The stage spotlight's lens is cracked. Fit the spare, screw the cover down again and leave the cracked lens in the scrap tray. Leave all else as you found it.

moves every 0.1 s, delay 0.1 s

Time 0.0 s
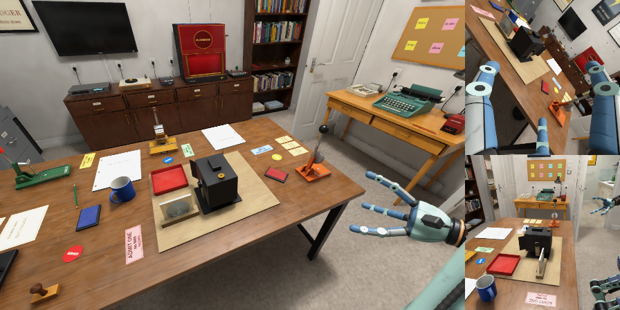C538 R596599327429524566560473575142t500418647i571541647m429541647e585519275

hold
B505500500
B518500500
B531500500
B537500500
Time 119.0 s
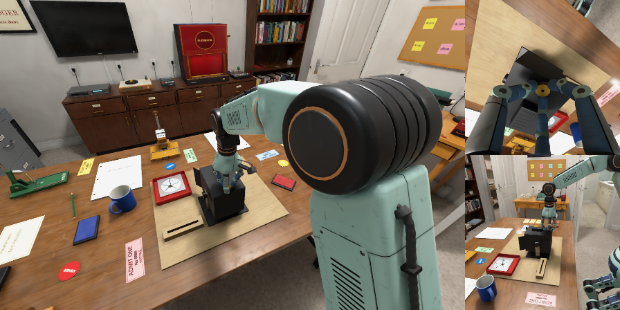C538 R502617361500600500406500467020t500482646i517509646m485509646e535522287

R500500500500554500500
R500500500499554500500
R500500500499554500500
R500500500500554499500
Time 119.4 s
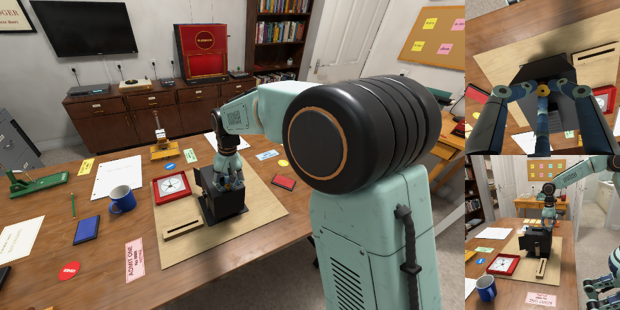C538 R502617361500600499412500547020t500482646i517509646m485509646e535522288

R500500500500553499500
R499500500500553500500
R500500500500554500500
R500500500501554500500
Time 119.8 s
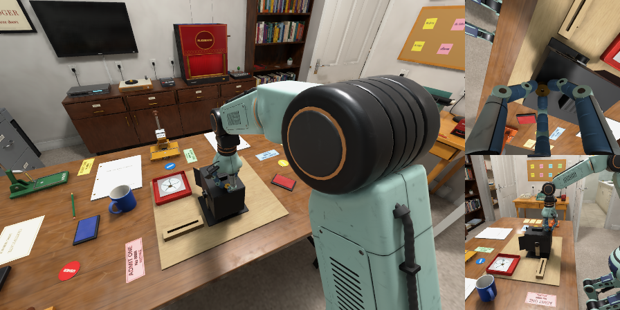C538 R502617361500600499473501596020t500482646i516509646m485509646e535522288

R500500500501554500500i491498496m507494496
R500500500500554500500
R500500500500554500500
R500500500500555500500
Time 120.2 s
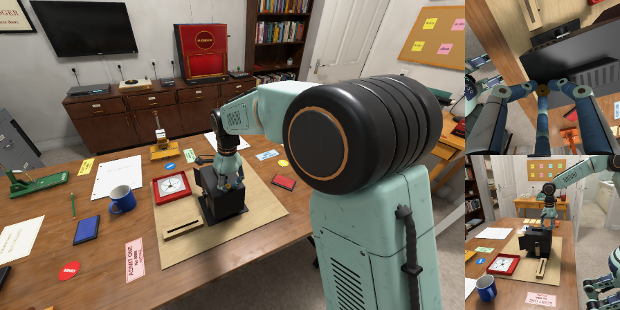C538 R502617361500600500552500585020t500482646i516509646m485509646e535522287

R500500500500555500500
R500500501500554500500
R500500501500550499500m505493497
R500500501500531499500
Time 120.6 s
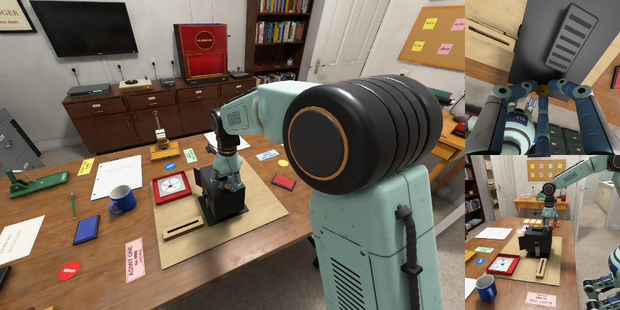C538 R502617361500600500598500520020t500482646i516509646m486511646e535522287

R500500500500510500500i492499497m504490496
hold
hold
Rt500503499i496500499m502495499
R500497500t500501500i499500500m500500501
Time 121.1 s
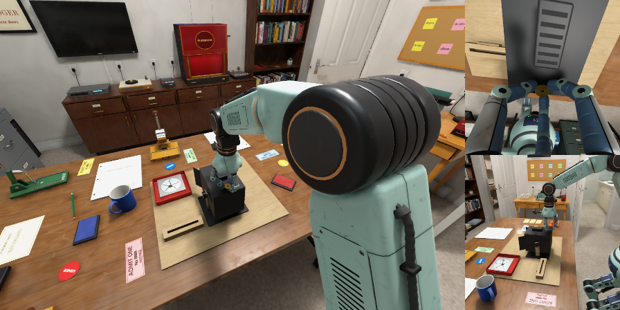C538 R502617361500600500600500502020t500482646i516508645m486511646e535522288

R500487500t500498500i502501500m498501500
R500476499501501500500t500500499i500500499m500500499
R502467496506501503500t500495500i504503500m495502500
R504464492512500506500t500484500i514509501m485507500
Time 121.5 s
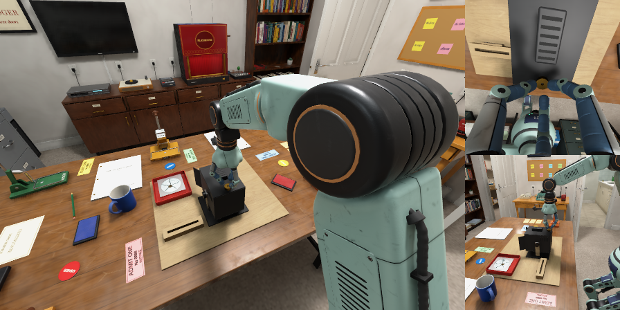C538 R502610361500600502600500502023t500481646i517509645m485512646e536521285

R507467485518500508500i513508501
R509474480523500510500i510506501m489504500
R510482476525500511500
R512489473525500512500
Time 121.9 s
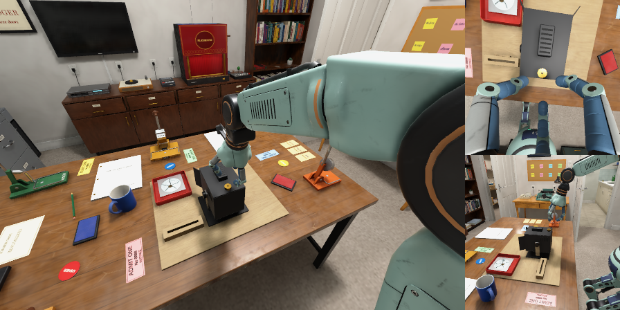C538 R505597355487594531599513504053t500465646i530516646m471518647e546512264

R513493470523500511500i501501500
R514495469519500508500
R512497472512500505500
R509498479505500503500
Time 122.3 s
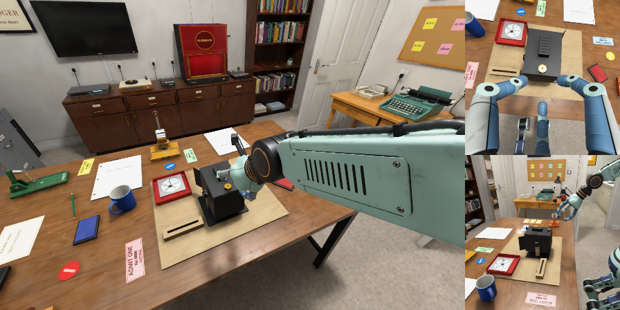C538 R510593342474576559596525510055t500465646i531517647m470518647e558510236

R505499490502500501500
hold
R500500500
hold
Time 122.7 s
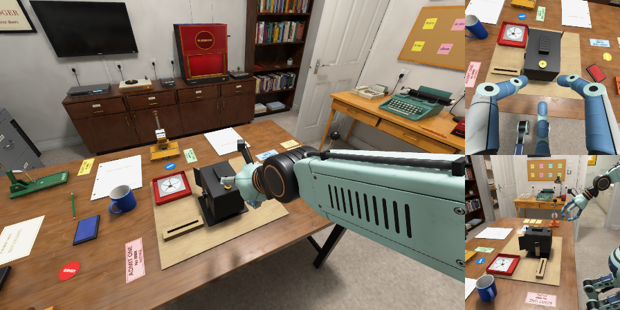C538 R512593338473574562596526511055t500465646i531518647m470518647e562511227

hold
hold
hold
hold
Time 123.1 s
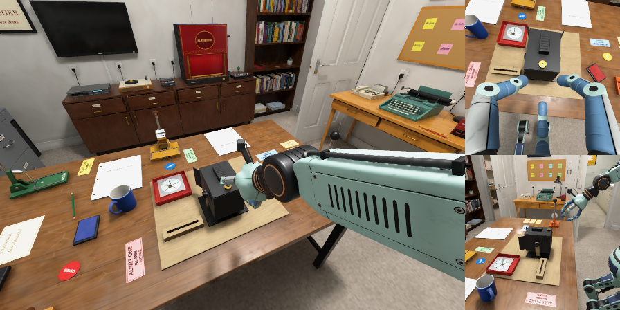C538 R512593338473574561596526511055t500465646i531518647m470518647e562511227

hold
hold
hold
hold
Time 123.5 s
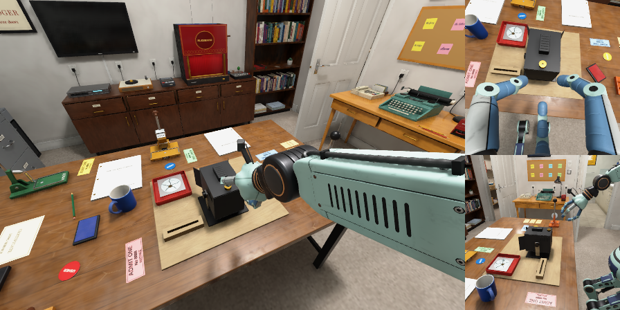C538 R512593338473574561596526511055t500465646i531518647m470518647e562511227

done
